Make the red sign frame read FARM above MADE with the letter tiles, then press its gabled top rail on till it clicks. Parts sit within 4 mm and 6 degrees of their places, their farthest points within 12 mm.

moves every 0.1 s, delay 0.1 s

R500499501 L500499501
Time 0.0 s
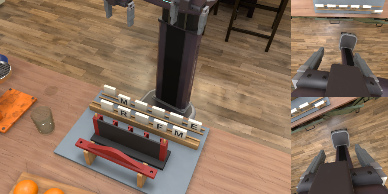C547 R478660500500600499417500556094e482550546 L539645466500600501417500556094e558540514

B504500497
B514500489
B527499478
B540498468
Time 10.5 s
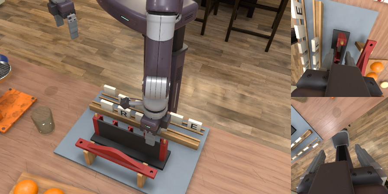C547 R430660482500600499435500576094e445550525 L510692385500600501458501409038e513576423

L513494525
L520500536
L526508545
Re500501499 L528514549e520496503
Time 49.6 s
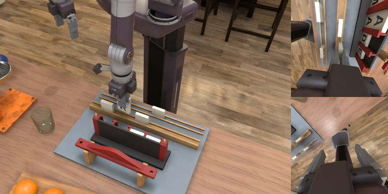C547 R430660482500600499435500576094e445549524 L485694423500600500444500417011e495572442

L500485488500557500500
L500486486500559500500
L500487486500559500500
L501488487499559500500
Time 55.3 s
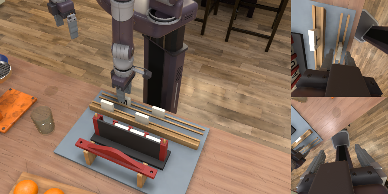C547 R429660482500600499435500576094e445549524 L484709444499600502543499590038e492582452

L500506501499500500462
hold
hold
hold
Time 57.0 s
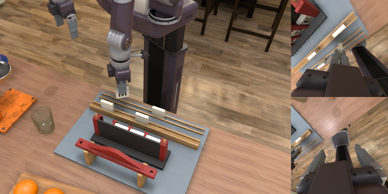C547 R430660482500600499435500576094e445550525 L482693437499600501466499594011e496570456

L494481478500442499500
L494483477499442499500
L494484476499443499500
L494485475499443500500
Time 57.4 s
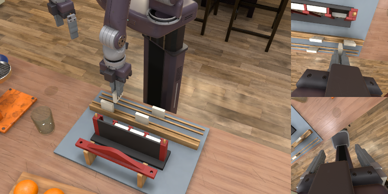C547 R429660482500600499435500576094e445550525 L479685426501600500404501529011e497566454

L494487474499442500500
L493489474499442500500
L493490474498443500500
L492493473498444500500
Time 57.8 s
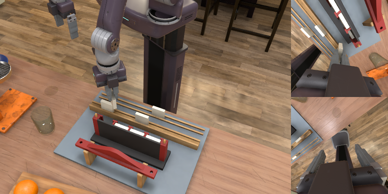C547 R429660482500600499435500576094e445550525 L476681416502600500409501458011e496566452

L492496470499447501500
L493500472499458501500
L495506480499476500500
L497508490499491500500
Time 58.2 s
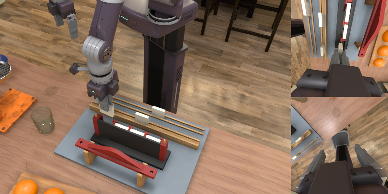C547 R430660482500600499435500576094e445550525 L472681404502600500457501410011e494571444

L499504497
hold
L500498502
hold
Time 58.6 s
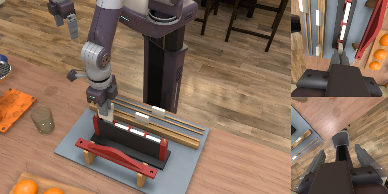C547 R430660482500600499435500576094e445550525 L471683403502600500459500409011e493572443

hold
L500501501500500501500
L500503501501501501500
L501507501
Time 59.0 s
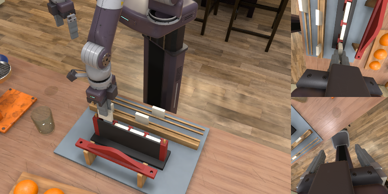C547 R429660482500600499435500576094e445550525 L471683403501600500459500409011e493572443

L500510501500500501500
L500515501
L500518501
L500515502
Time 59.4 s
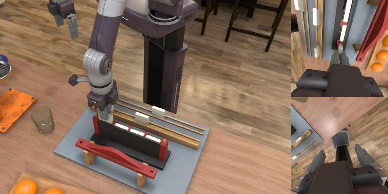C547 R430660482500600499435500576094e445550525 L471688402500600501458501409011e493575441

L500510502
L500504502
L500501502
hold
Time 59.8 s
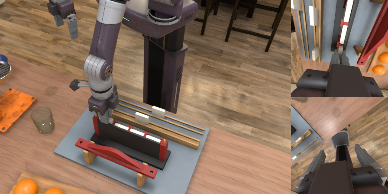C547 R430660482500600499435500576094e445550525 L471693403500600500458500409011e492579439

hold
L500499501500500500527
hold
hold
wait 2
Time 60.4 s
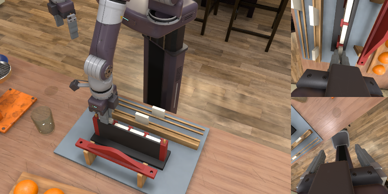C547 R430660482500600499435500576094e445550525 L471693402500600500458501409011e492579439

hold
hold
hold
L501497500
L502493496
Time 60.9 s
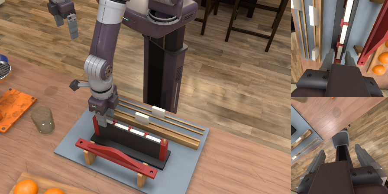C547 R430660482500600499435500576094e445550525 L471693402500600500458501409038e492579439

L505488486
L510484473
L514482461
L517481452
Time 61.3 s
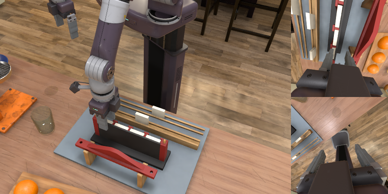C547 R429660482500600499435500576094e445550525 L474688394500600500458501409038e494578437

L517485451
L515493456
L511502469
L506508484
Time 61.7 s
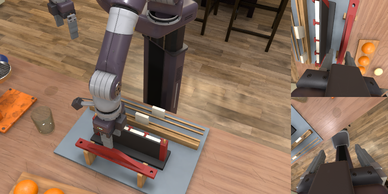C547 R430660482500600499435500576094e445550525 L480684373500600501458501409038e498585426

L502508495
L500504500
L500500501
hold
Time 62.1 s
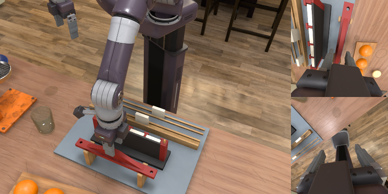C547 R430660482500600499435500576094e445550525 L480686371500600501458501409038e498588425

hold
L500505501
L500512500
L500517501
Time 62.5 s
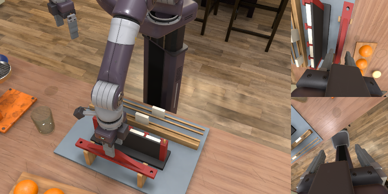C547 R430660482500600499435500576094e445550525 L480688371500600500458501409038e498588424

L500519501
L500517502
L500514502
L500509502
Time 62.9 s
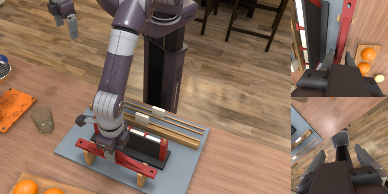C547 R430660482500600499435500576094e445550525 L480697371500600501458501409038e497595422

L500505501500500500462
hold
hold
hold
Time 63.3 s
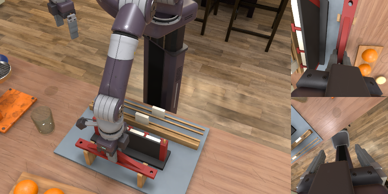C547 R430660482500600499435500576094e445550525 L480698371500600501458501409017e497596422

L500497502
L500491502
L501483502
L502478504
L503476508
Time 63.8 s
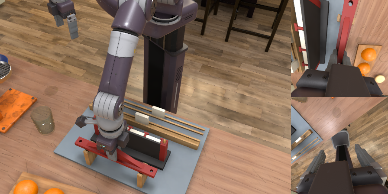C547 R430660482500600499435500576094e445550525 L480695371500600501458501409017e497594422

L508478522
L513481535
L518482546
L519484549
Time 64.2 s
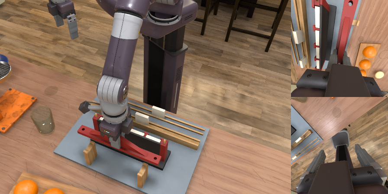C547 R430660482500600499435500576094e445550525 L485686380500600500458500409017e501579431

L515492538
Re500500499 L509501523e505495512
L504504511
hold
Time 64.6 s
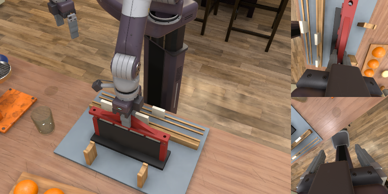C547 R430660482500600499435500576094e445550525 L490683393500600500458500409017e504574437

hold
hold
hold
L500498502
